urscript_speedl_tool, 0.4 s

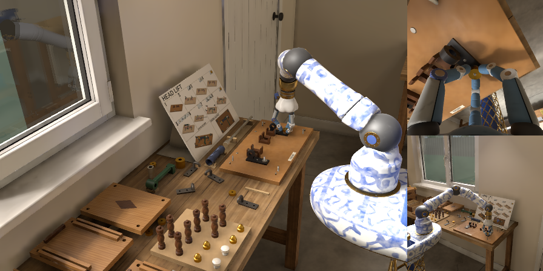R 309 848 1605, -1 100 1, 98 1 -20, 19, tips 0 -18 146, 15 7 145, -15 10 146. Base. Camera 893, -2 47 88, 100 5 0

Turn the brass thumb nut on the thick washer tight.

speedl(in_tool([0.000, 0.001, -0.001, 0.00, -0.01, 1.60]), a=5)
rq_move(217)
set_thumb([0.000, -0.026, 0.011])
set_index([0.035, 0.014, 0.016])
set_middle([-0.032, 0.023, 0.017])
set_base([0.000, 0.000, 0.000])
